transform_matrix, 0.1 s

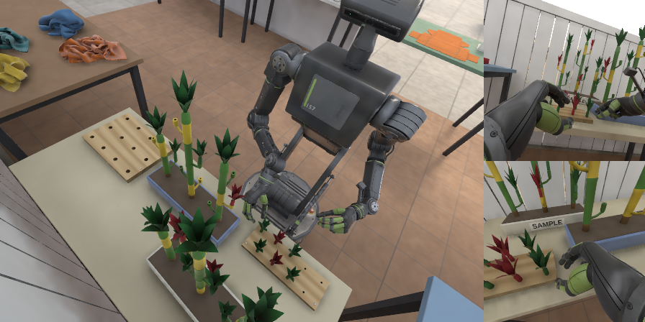R 410 26 26, 32 56 -76, 87 -49 0, 28, tips 15 25 125, 24 68 125, 7 68 126, -10 40 66, -22 39 60. L 269 214 74, 57 -74 -35, -76 -32 -56, 28, tips 14 -25 125, 24 -68 125, 6 -69 125, -10 -41 66, -21 -40 59. Base. Camera 813 142 872, -53 -31 -79, -64 76 13
right matrix: 0.378 0.869 0.318 0.410 0.665 -0.494 0.560 0.026 0.645 0.000 -0.765 0.026; gripper: 0.028; thumb: 0.015 0.025 0.125; index: 0.024 0.068 0.125; middle: 0.007 0.068 0.126; ring: -0.010 0.040 0.066; little: -0.022 0.039 0.060
left matrix: -0.306 -0.763 0.570 0.269 -0.584 -0.323 -0.745 0.214 0.752 -0.561 -0.347 0.074; gripper: 0.028; thumb: 0.014 -0.025 0.125; index: 0.024 -0.068 0.125; middle: 0.006 -0.069 0.125; ring: -0.010 -0.041 0.066; little: -0.021 -0.040 0.059
base: 0.000 0.000 0.000

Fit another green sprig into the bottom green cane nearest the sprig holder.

right matrix: 0.378 0.869 0.318 0.414 0.665 -0.494 0.560 0.033 0.645 0.000 -0.765 0.023; thumb: 0.015 0.025 0.124; index: 0.024 0.069 0.126; middle: 0.006 0.068 0.126; little: -0.021 0.039 0.059
left matrix: -0.306 -0.763 0.570 0.269 -0.583 -0.323 -0.745 0.214 0.753 -0.560 -0.346 0.074; thumb: 0.015 -0.025 0.124; little: -0.021 -0.039 0.059
